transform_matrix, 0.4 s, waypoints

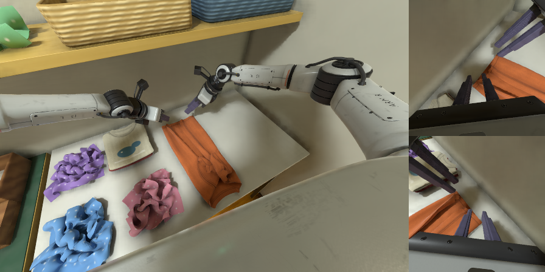R 653 -132 866, 37 50 -78, 80 -60 0, 30. L 633 0 866, 50 -37 -78, -60 -80 0, 30. Base. Head -20 52. Camera 140 -26 1311, 58 -21 -79, -34 -94 0
right matrix: 0.471 0.801 0.370 0.653 0.628 -0.599 0.497 -0.132 0.620 -0.002 -0.785 0.866; gripper: 0.030
left matrix: 0.626 -0.602 0.496 0.633 -0.472 -0.799 -0.373 0.000 0.620 -0.001 -0.784 0.866; gripper: 0.030
base: 0.000 0.000 0.000
head: -0.347 0.909

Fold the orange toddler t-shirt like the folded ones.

right matrix: 0.472 0.801 0.369 0.648 0.628 -0.599 0.497 -0.134 0.619 -0.002 -0.785 0.817
left matrix: 0.627 -0.602 0.495 0.630 -0.472 -0.799 -0.373 -0.001 0.619 0.000 -0.785 0.817
